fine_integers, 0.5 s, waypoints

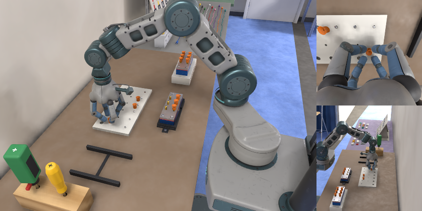R 575 -28 46, -1 0 -100, 67 75 -1, 25, tips 0 -22 157, 22 0 158, 0 22 157, -22 0 157. Base. Camera 164 562 654, 26 -73 -63, -94 -33 -1
57458,-2811,4604,-11165,-29299,59,2490,0,-2213,15729,2248,0,15772,0,2178,15745,-2195,0,15735,0,0,0

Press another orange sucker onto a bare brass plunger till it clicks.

57473,-2853,2916,-11166,-29305,50,2532,0,-2245,15734,2290,0,15726,0,2167,15748,-2255,0,15742,-4,0,1
